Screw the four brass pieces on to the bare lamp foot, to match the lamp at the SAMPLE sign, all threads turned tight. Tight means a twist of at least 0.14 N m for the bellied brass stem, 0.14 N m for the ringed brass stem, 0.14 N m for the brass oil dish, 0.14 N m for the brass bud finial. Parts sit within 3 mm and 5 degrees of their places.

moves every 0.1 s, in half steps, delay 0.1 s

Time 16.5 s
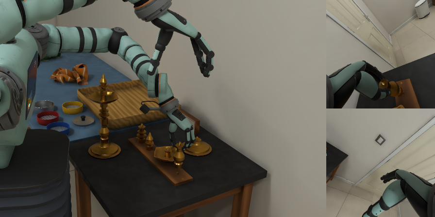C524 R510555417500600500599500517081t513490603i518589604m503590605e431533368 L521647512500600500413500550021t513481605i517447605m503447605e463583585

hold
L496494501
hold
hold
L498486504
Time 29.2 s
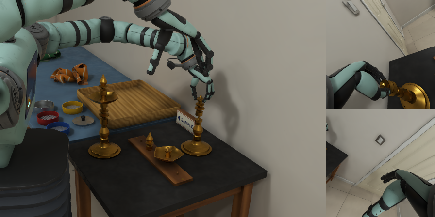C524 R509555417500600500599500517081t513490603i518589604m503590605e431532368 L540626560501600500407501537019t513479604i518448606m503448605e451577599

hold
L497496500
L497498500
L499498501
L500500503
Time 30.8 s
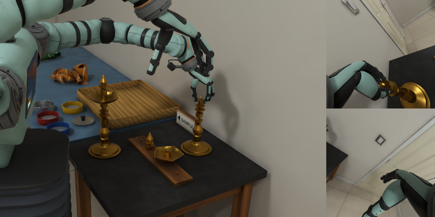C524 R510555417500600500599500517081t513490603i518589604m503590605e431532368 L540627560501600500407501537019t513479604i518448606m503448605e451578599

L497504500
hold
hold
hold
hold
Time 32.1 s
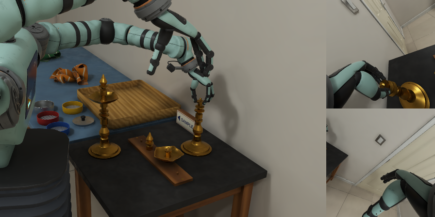C524 R510555417500600500599500517081t513490603i518589604m503590605e431532368 L540628560501600500407501537019t513479604i518448606m503448605e451578599

L497502500
L497502500
L497500500500502500500
L497498500500520500500
L496498498500544500500
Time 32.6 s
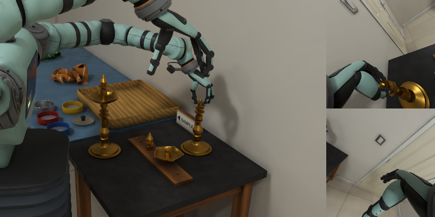C524 R510555417500600500599500517081t513490603i518589604m503590605e431532368 L540629560501600500408500539019t513479604i518448606m503448605e451580599

L496498498500562500500
L496498498500570500500
L496496498500566500500
L496496498500554500500
L496496498500532500500
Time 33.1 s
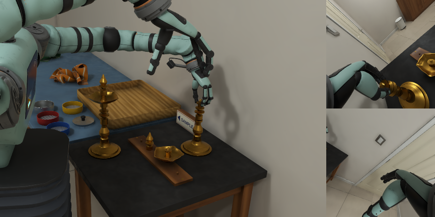C524 R510555417500600500599500517081t513490603i518589604m503590605e431532368 L540629560500600499445501583019t513479605i518448606m503448605e458586591

hold
hold
hold
L497498500t500492498i500506498m500502499
L497496500t501500500i500501500m500501500
L497492500t500501500i500499500m500499500
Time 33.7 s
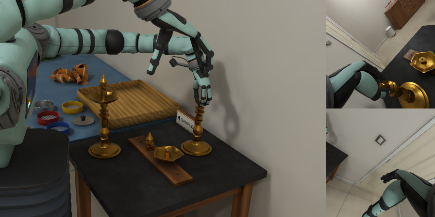C524 R509555417500600500599500517081t513490603i518589604m503590605e431532368 L540629560500600499452501588020t513481605i518448606m503448605e459586590

L497490500t500501500i500498500m500498500
L497480500t500501500i500498500m500497500
L494468497t500502500i500497500m500497500
L478462482500498500500t500507499i500489499m500491500
L462466465500496500500t500511499i500485499m500486500
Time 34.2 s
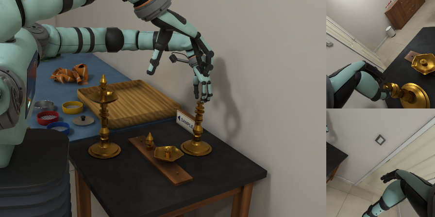C524 R510555417500600500599500517081t513490603i518589604m503590605e431532368 L538623558500600500452500588029t513484605i518443606m503443605e457583592

L452496455500494500500t500512500i500484499m500484500e472492532
L447532449500494500500t500507500i500490500
L451558453499494501500
L456570459499494501500
L460574460499494501500
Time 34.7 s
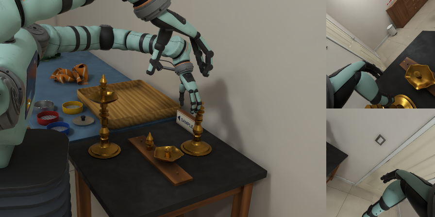C524 R509555417500600500599500517081t513490603i518589604m503590605e431532368 L526633546500600500447500585055t513495604i518427605m503427605e450586599

L460572463500496500500
L462564465500496500500
L464554465
L468542469
L471532475
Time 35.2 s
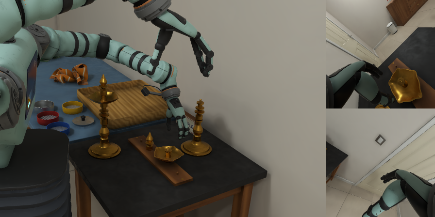C524 R509555417500600500599500517081t513490603i518589604m503590605e431532368 L516650536500600500444500583055t513495604i518427605m503427605e447594599

L477524478
L482516484
L489508491
hold
hold
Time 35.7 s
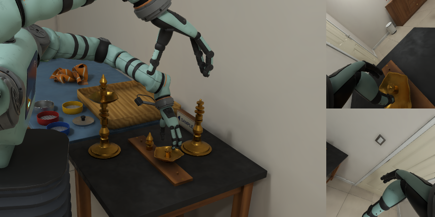C524 R509555417500600500599500517081t513490603i518589604m503590605e431532368 L513655532500600500444500583055t513495604i518427605m503427605e447597599

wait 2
L499512501t500496500i500503500m501503500
L499526501t500493500i500505500m501505500
L499528501m500505500
L499524501t500494500i500505500m500505500
L497514500t500496500i500505500m500505500
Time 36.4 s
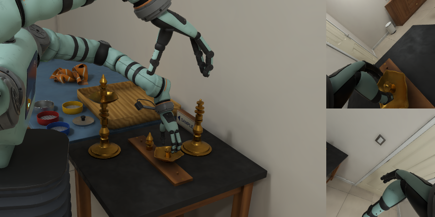C524 R510555417500600500599500517081t513490603i518589604m503590605e431532368 L513661532500600500444500583045t513489604i518431605m504432605e447600598

L497506500t500496500i500505500m500505500
L497502500t500496500i500505500m500505500
Lt500496500i500505500m500505500
L499498501i500505500m500505500
Lt500497500i500505500m500505500
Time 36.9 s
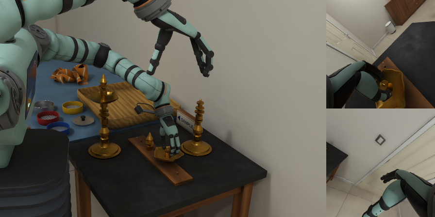C524 R509555417500600500599500517081t513490603i518589604m503590605e431532368 L513663532500600500444500583031t513483604i518439605m504439605e447601598

Lt500497500i500506500m500505500
Lt500496500i500506500m500505500
Lt500496500i500506500m500505500
Lt500496500i500506500m500505500
Lt500501500i500501500m500505500
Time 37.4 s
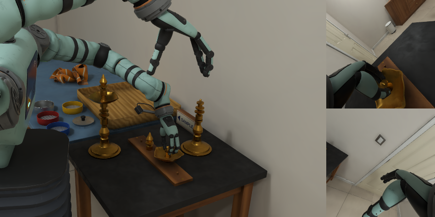C524 R509555417500600500599500517081t513490603i518589604m503590605e431532368 L513663532500600500444500583020t513479604i518447606m504447605e447601598

Lt500497500i500504499m500501500
Lt501490498i499507498m500501499
Lt501485496i499509497m500502498
Lm500503498
Lt501486496i500511496m500505498
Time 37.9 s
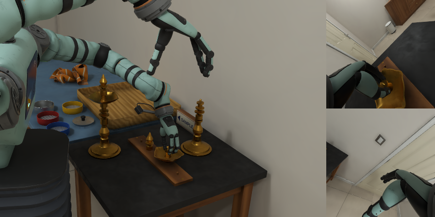C524 R509555417500600500599500517081t513490603i518589604m503590605e431532368 L513663532500600500444500583017t513478604i518448606m503448605e447601598

hold
L497492500t501486496
L497488500
L499482501t501485496i499511496e504486502
L497476500t501484496m500506498
L499470499
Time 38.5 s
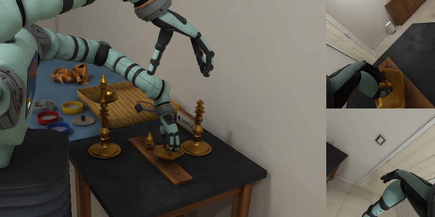C524 R510555417500600500599500517081t513490603i518589604m503590605e431532368 L513660532500600500444500583016t513478604i519449605m503448605e447599598

L499468499i498511496
L497472500
L497482500
hold
hold
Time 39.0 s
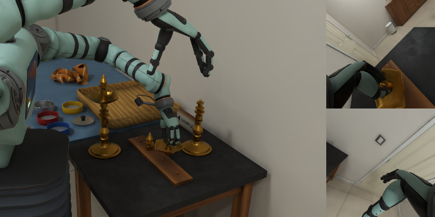C524 R510555417500600500599500517081t513490603i518589604m503590605e431532368 L513655532500600500444500583016t513478605i518449605m503448605e447596599

hold
L501486504499494499500
L505474509499488499500
L511456515500478500500
L515440519500466500500
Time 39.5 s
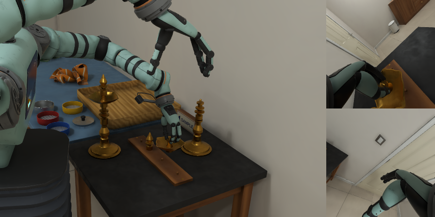C524 R510555417500600500599500517081t513490603i518589604m503590605e431532368 L514650534500600500436500577016t513478605i518449605m503448605e447593601

L522424523500458500500
L526414528500454500500
L526410531500450500500
L525410529500450500500
L526412528500450500500
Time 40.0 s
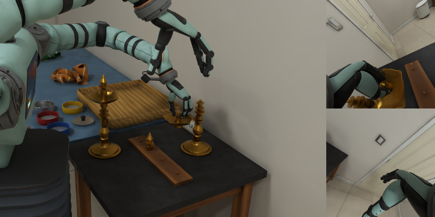C524 R510555417500600500599500517081t513490603i518589604m503590605e431532368 L522628542500600499409500542016t513478605i518449605m503448605e447579603

L529414531501450499500
L534422537501456499500
L541434544500464500500
L548458551500478500500
L551482554
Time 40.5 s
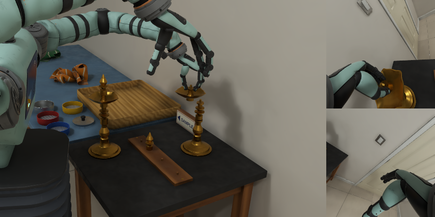C524 R509555417500600500599500517081t513490603i518589604m503590605e431532368 L533611553500600500400500506016t513478605i518449605m503448605e450569600

L544500547501498499500
L529510533
L514512517
L501512504
L496506498
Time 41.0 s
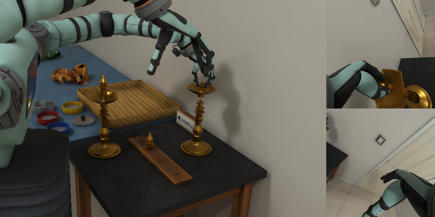C524 R510555417500600500599500517081t513490603i518589604m503590605e431532368 L540613561500600500400500505016t513478605i518449605m503448605e452572598

L496500498
hold
hold
L499498501
L497500500
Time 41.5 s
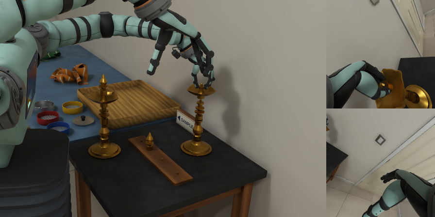C524 R510555417500600500599500517081t513490603i518589604m503590605e431532368 L540614561501600500400501506016t513478605i518449605m503448605e452573598

L499502499
L499502499
L497504500
L497504500
Lt500484495m501506497
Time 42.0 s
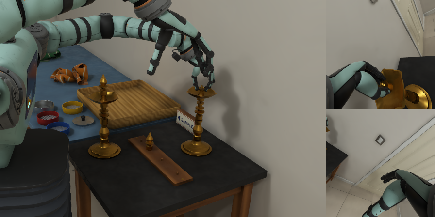C524 R510555417500600500599500517081t513490603i518589604m503590605e431532368 L540616560501600500400501506016t513478605i518449605m503448605e452574598

hold
hold
L497498500
L497500500
L497500500
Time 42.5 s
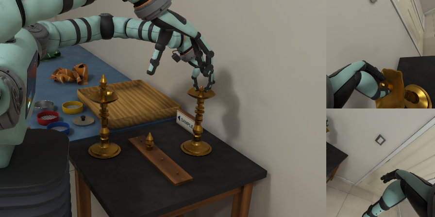C524 R510555417500600500599500517081t513490603i518589604m503590605e431532368 L540617560501600500400501506016t512478604i518449605m503448605e452574598

L496498498500502500500
L496496498500522500500
L497496500500544500500
L496496501499562499500
L496496501499570499500
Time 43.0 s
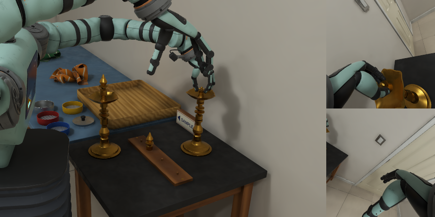C524 R509555417500600500599500517081t513490603i518589604m503590605e431532368 L540617560500600500406501535016t512478604i518449605m503448605e451577599

L496496501500566500500
L497496500500554500500
L497496500499530499500
hold
L497496500501502499500
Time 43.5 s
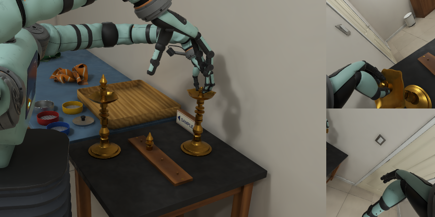C524 R510555417500600500599500517081t513490603i518589604m503590605e431532368 L540617560501600498427502568016t512478604i518449605m503448605e454581596

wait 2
Lt501488497i500508498m501504499
Lt500496499i500503499m500501499
Lt500501500i500499500m500499500
Lt500501500m500499500
L496498498499502499500t500502500i500498500m500498500
Lt500502500i500498500m500498500
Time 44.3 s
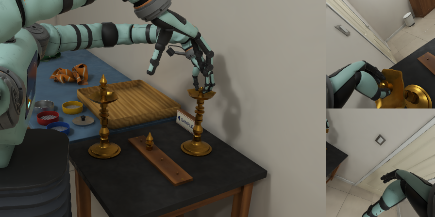C524 R510555417500600500599500517081t513490603i518589604m503590605e431532368 L540617560501600499427502569021t512480605i518447606m503446605e454581596

L497498500497504497500t500505500i500493500m500493500
L499498501494506497500t500509500i500488500m500488500
L499498501493508496500t500513500i500484500m500485500
L500498500493508493500t500516500i500482500m500483500
L501498499493508493500t500517500i500482500m500482500
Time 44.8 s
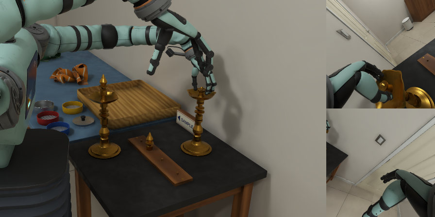C524 R510555417500600500599500517081t513490603i518589604m503590605e431532368 L540618560505600494432508573052t512494605i518429606m503429605e453584597

L500498497493508496500t501517499i500483499m500482500
L500496497493508496500i500489498m500487500
L501498499493508493500t500507498i500494498
L501498499493508493500t500506498
L500500497495508494500t499505499
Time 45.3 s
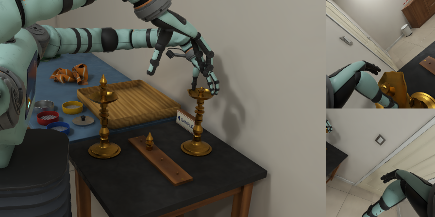C524 R509555417500600500599500517081t513490603i518589604m503590605e431532368 L541617559510599487438516577080t513509604i518411604m503411606e453586596

L501500499496506496500t499504498
L501500499494504497500t499503499
L500500497494504497500
L500498497
L502498496t499499500
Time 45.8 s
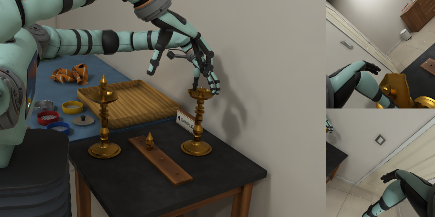C524 R509555417500600500599500517081t513490603i518589604m503590605e431532368 L542617558512598483442520579080t513514602i518411604m503411606e454588595

L507500496
L530510502t499498501
L551520502t500498501
L549516479t500498501
L537512457501500499500t498498501
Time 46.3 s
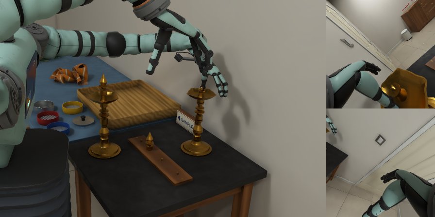C524 R509555417500600500599500517081t513490603i518589604m503590605e431532368 L551620555511598483442520579080t515513602i518411604m503411606e463587584

L513506447
L483504444t499493502e488510517
L455502463t501492503e466512548
L437502488t503492503e454514559
L440504518t505493503e453512555
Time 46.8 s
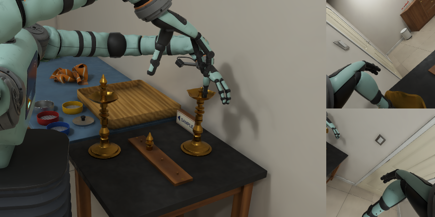C524 R510555417500600500599500517081t513490603i518589604m503590605e431532368 L546620545512598484442520579080t507511603i518411604m503411606e459588590

L455504542t507495502
L484506556t508497502
L514506558t510501501
L540508542t508504499
L557508517t503506498
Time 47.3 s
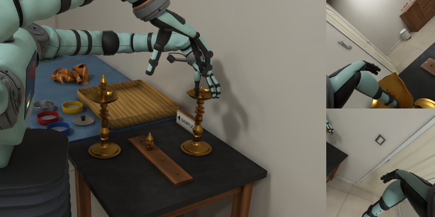C524 R509555417500600500599500517081t513490603i518589604m503590605e431532368 L545619557512598483443520579080t519505605i518411604m503411606e457588591

L556508483t498505499
L540508457t496504499
L510506444t495500500
L482504443t495496501
L455502463t497494502
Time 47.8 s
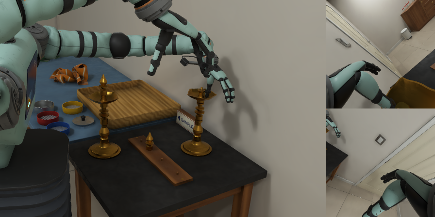C524 R510555417500600500599500517081t513490603i518589604m503590605e431532368 L552620547511598484442520579080t513516601i518411604m503411606e464588583

L437502488t499492503e454510562
L440502518t502493503
L455504542t505494502
L484504556t507496502
L514506558t509500501
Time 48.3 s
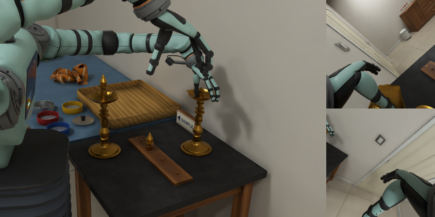C524 R509555417500600500599500517081t513490603i518589604m503590605e431532368 L541620552512598484443520579080t509504605i518411604m503411606e454588595

L540508542t507504499
L557508517t504506498
L554508485t499505498
L540508457t497504499
L512506445t497500500
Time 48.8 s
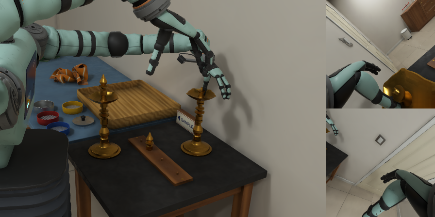C524 R509555417500600500599500517081t513490603i518589604m503590605e431532368 L553620553511598483442520579080t517514602i518411604m503411606e465586581

L481506444t498497500
L453502462t499494501
L437502488t501494502e454510559
L440504518t499494501
L455504542t500495501
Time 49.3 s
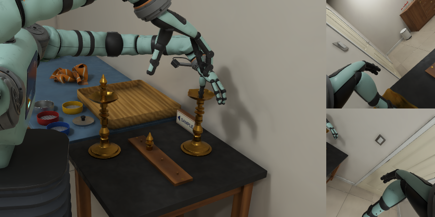C524 R509555417500600500599500517081t513490603i518589604m503590605e431532368 L543620546512598484442520579080t508510602i518411604m503411606e456588593

L485506558t506496501
L515506560t509499501
L541508541
L556508516t503502499
L553508483t499501499
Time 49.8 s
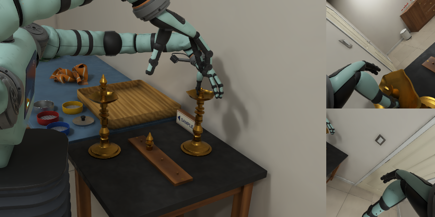C524 R509555417500600500599500517081t513490603i518589604m503590605e431532368 L548620557511598483443520579080t519505604i518411604m503411606e460587588

L540508457
L512506445t497499500
L483506444t495498500
L456506465t494497500e466514548
L440506485t495497500
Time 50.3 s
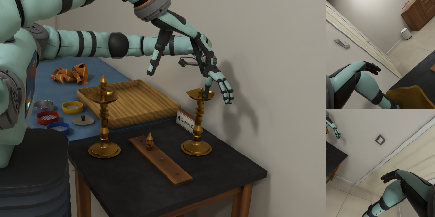C524 R509555417500600500599500517081t513490603i518589604m503590605e431532368 L549620545512598484442520579080t513508602i518411604m503411606e461587586

L441506516
L455506542
L484506556t504500501
L514506558t504501500
L541506544t503502500
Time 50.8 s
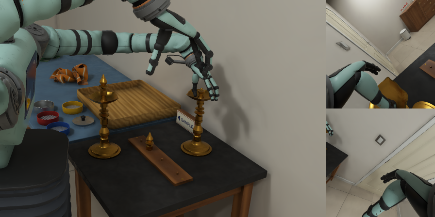C524 R509555417500600500599500517081t513490603i518589604m503590605e431532368 L542620555512598484442520579080t514504603i518411604m503411606e455588594

L559506516
L554506482
L538506456t497499500
L510506444t496499500
L481506444
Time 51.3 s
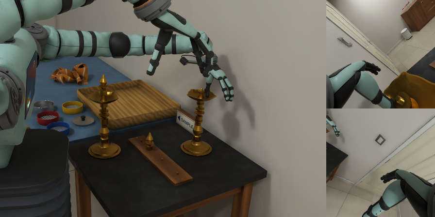C524 R509555417500600500599500517081t513490603i518589604m503590605e431532368 L553621549511598484442520579080t516508602i518411604m503411606e465587581

L456506465t496498500e467512547
L440504488e456508561
L440506518e451510556
L453504538t504499501e459510544
L472506529t505500501e475508523
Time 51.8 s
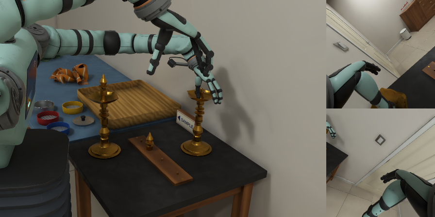C524 R509555417500600500599500517081t513490603i518589604m503590605e431532368 L541621549512598484442520579080t509505602i518411604m503411606e454588595

L488506511
Lt507503500
L496506501t508504500
Lt509504500
Lt510504500
L500506514t510504500
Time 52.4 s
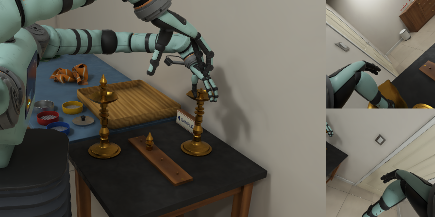C524 R510555417500600500599500517081t513490603i518589604m503590605e431532368 L540621550512598484443520579079t509502603i518411604m503411606e453588596

L511506539t510504500
L528506548
L550506533
L558506503
L549506471t497501500
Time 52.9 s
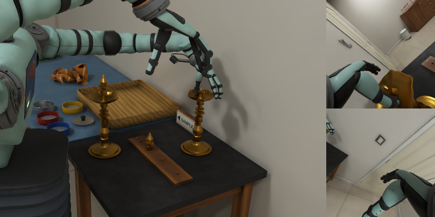C524 R509555417500600500599500517081t513490603i518589604m503590605e431532368 L548621558511598483443521579080t521506603i518411604m503411606e462587586

L529506451t495500500
L501506442t494499500
L471504448t493498500
L446504471t494496500
L439504499t497496500e451508562
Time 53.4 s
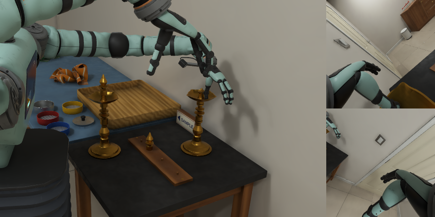C524 R509555417500600500599500517081t513490603i518589604m503590605e431532368 L549621545512598484442520579080t513509602i518411604m503411606e460588588

L445504529
L466504548t503500501
L495504559
L525506553t503502500
L550506533
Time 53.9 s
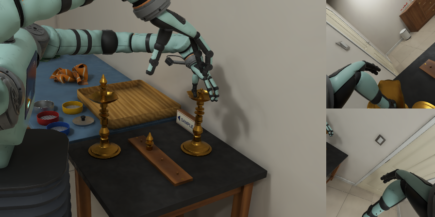C524 R509555417500600500599500517081t513490603i518589604m503590605e431532368 L542621555512598483442521579080t513504603i518411604m503411606e455588594

L558506503
L549506471
L529506451t497500500
L499504443t496500500
L471504451
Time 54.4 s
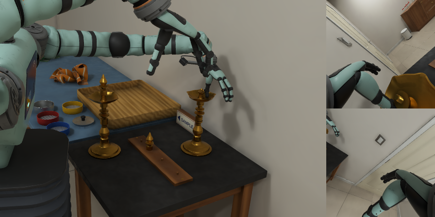C524 R509555417500600500599500517081t513490603i518589604m503590605e431532368 L553621550511598484442520579080t516508602i518411604m503411606e464587582

L447504473e461510552
L438504498t500497501e454506559
L444504528t503498501e454506554
L466504548
L497506561t505501500
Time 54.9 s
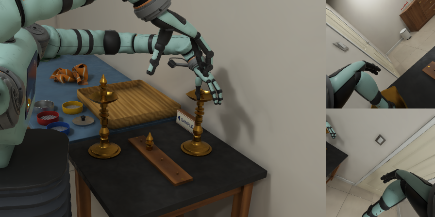C524 R509555417500600500599500517081t513490603i518589604m503590605e431533368 L541621549512598484442520579080t509504602i518411604m503411606e454587596

L526506555t505503500
L550506533t502503500
L558506501
L549506471t497500500
L529506451
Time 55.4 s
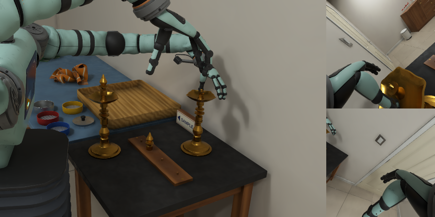C524 R509555417500600500599500517081t513490603i518589604m503590605e431532368 L551621556511598483442520579080t518507603i518411604m503411606e464586583

L499506443t495499500
L471504451t495498500
L447504473e460510554
L438504498e453506561
L444504528
